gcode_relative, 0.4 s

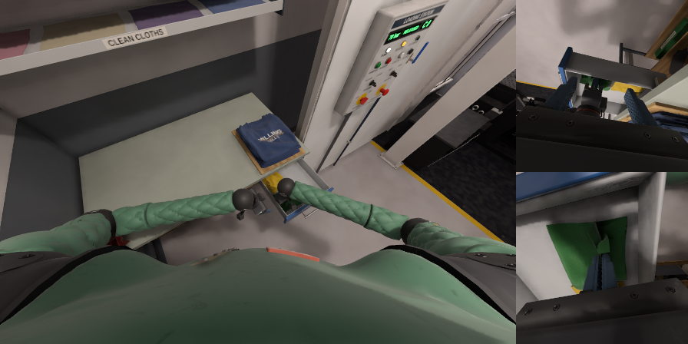R 517 -160 730, 12 -11 -99, -55 82 -16, 3. L 444 -30 856, 26 -43 -87, 85 53 0, 80. Base. Head 0 58. Camera 129 -1 1664, 52 0 -85, 0 -100 0

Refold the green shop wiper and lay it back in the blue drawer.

T1 G91 G1 X-2.3 Y4.8 Z-9.0 A0.9 B0.6 C0.0 S4.7
